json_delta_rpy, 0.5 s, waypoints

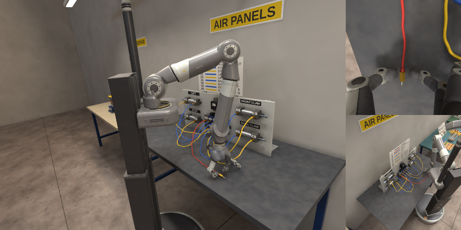R 371 -29 14, 0 0 -100, 87 50 0, 25, tips 0 -25 158, 30 123 158, 0 23 160, -30 124 157. Base. Camera 176 -952 701, -4 95 -31, 100 1 -10

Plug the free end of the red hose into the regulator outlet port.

{"arm": {"position": {"x": 0.1, "y": 0.0, "z": -6.1}, "rotation": {"roll": 0.0, "pitch": -0.2, "yaw": 0.0}, "thumb": {"thumb_x": 0.0, "thumb_y": -0.1, "thumb_z": 0.5}, "index": {"index_x": 0.0, "index_y": 1.6, "index_z": -1.1}, "middle": {"middle_x": 0.0, "middle_y": 0.5, "middle_z": -0.1}, "ring": {"ring_x": 0.0, "ring_y": -0.4, "ring_z": 0.4}}}
